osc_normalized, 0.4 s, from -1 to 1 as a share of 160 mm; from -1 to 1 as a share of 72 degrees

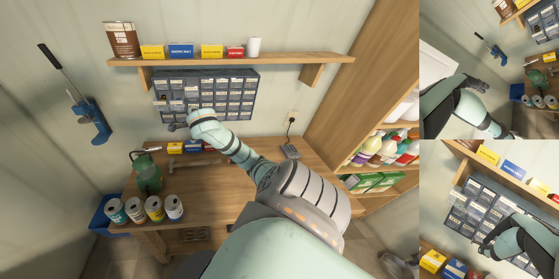R 418 -369 358, 52 -11 -84, 57 -69 45, 0, tips 13 32 104, 13 50 105, 6 37 53. L 281 -10 626, 0 0 -100, -100 0 0, 81, tips 13 10 103, 18 -89 104, 3 -89 105. Camera 49 -66 670, 50 -58 -65, -76 -65 0

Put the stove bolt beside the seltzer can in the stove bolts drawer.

[0.133, -0.176, 0.537, -0.113, -0.034, -0.040, 1.00, 0.000, 0.000, 0.000, 0.000, 0.000, 0.000, 0.000, 0.000, 0.000, 0.001, 0.002, 0.001, 0.000, 0.000, 0.000, -1.00, 0.000, 0.000, 0.000, 0.000, 0.000, 0.000, 0.000, 0.000, 0.000]
